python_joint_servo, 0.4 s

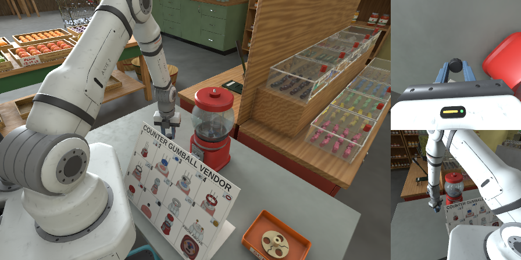R joints -47 52 108 1 19 -14, 401 364 86, 0 0 -100, 87 -50 0, 33. Torso joints 599. Base. Camera 191 -361 722, 34 70 -63, 91 -42 2
arm.servo_j([-0.816, 0.909, 1.892, 0.012, 0.339, -0.246])
arm.gripper.move(0.033)
torso.move(0.599)
base.move(0.000, 0.000, 0.000)

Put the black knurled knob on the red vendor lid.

arm.servo_j([-0.766, 0.683, 1.990, 0.007, 0.466, -0.786])
arm.gripper.move(0.000)
